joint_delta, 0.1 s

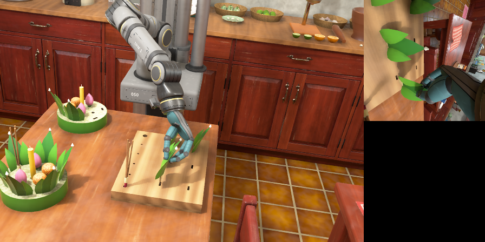R joints 24 59 62 78 -64 34 -66, 655 156 115, 71 -27 -65, -1 92 -39, 2, tips 12 30 104, 17 45 105, 4 44 105. Torso joints 513. Camera 1451 230 678, -87 -6 -49, -12 99 9

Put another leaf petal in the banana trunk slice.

R515494509515505499490498t500502499i500498500m499499499
